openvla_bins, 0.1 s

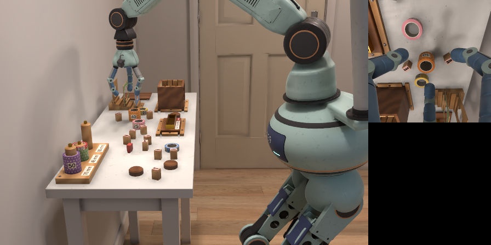R -202 -115 1509, 2 95 32, -84 -16 52, 66, tips 0 -41 146, 35 21 147, -36 21 147. Camera 501, -2 -95 -32

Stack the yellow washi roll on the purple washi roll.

133 123 145 129 135 130 120 128 128 128 128 128 128 128 128 128
